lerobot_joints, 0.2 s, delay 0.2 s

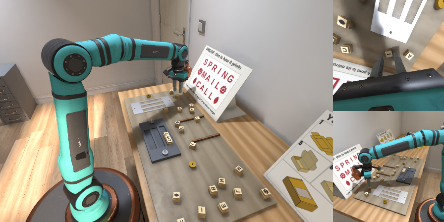R joints -41 7 98 0 74 -6, 562 434 891, 0 -1 -100, -73 69 0, 29. Camera 424 -503 1419, 6 81 -58, 100 -9 -2
{"j1.pos": -41.0, "j2.pos": 7.4, "j3.pos": 98.5, "j4.pos": -0.3, "j5.pos": 74.5, "j6.pos": -5.7, "grip.pos": 26}

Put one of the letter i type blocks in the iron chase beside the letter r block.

{"j1.pos": -40.9, "j2.pos": 7.6, "j3.pos": 98.7, "j4.pos": 0.2, "j5.pos": 73.7, "j6.pos": -5.5, "grip.pos": 26}
